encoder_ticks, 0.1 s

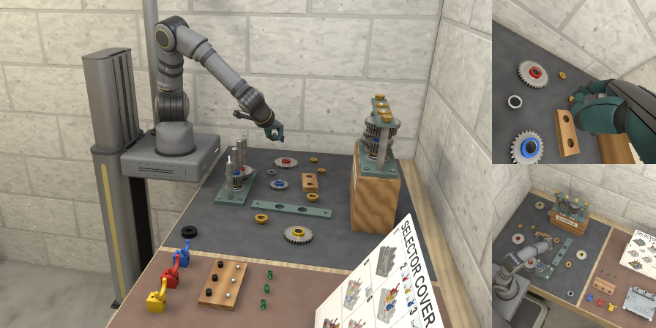R joints 77 15 55 122 39 48 -105, 417 -35 973, 4 6 -100, 57 82 7, 0, tips 27 65 79, 24 92 102, 5 34 54. Torso joints 556. Base. Camera 585 -1289 1478, -19 89 -41, 98 20 0
2919,2218,2675,3434,2495,2591,852,0,27,65,79,24,92,102,5,34,54,556,0,0,2048

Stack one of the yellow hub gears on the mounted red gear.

2774,2333,2645,3383,2481,2406,974,0,27,65,79,24,92,102,5,33,54,556,0,0,2048
